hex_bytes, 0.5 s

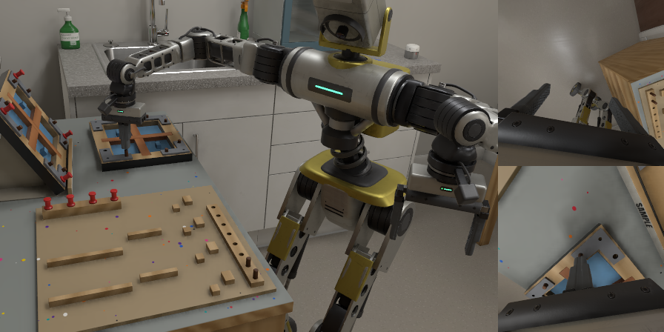R -315 601 1307, 0 100 0, -99 0 14, 0. L 329 467 700, 0 100 0, -96 0 30, 110. Base. Camera 671, 2 45 89, 100 -6 0

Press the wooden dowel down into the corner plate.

7EF7F28C3800800800FF0800800800800800800000800800800
